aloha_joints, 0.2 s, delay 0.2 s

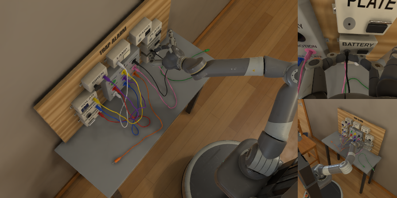R joints 69 53 89 115 70 -41 -2, 764 -28 171, 89 8 -46, 9 -100 1, 5, tips 0 -17 159, 30 126 155, 0 12 161, -30 126 155. Torso joints 502. Base. Camera 234 574 1490, 26 -28 -92, -70 -71 3
[1.212, 0.930, 1.558, 2.011, 1.221, -0.714, -0.042, 0.03, 0.000, -0.017, 0.159, 0.030, 0.126, 0.155, 0.000, 0.012, 0.161, -0.030, 0.126, 0.155, 0.502, 0.000, 0.000, 0.000]

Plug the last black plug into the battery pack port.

[1.205, 0.932, 1.553, 2.002, 1.219, -0.713, -0.044, 0.00, 0.000, -0.007, 0.153, 0.030, 0.126, 0.156, 0.000, -0.003, 0.152, -0.030, 0.126, 0.156, 0.502, 0.000, 0.000, 0.000]
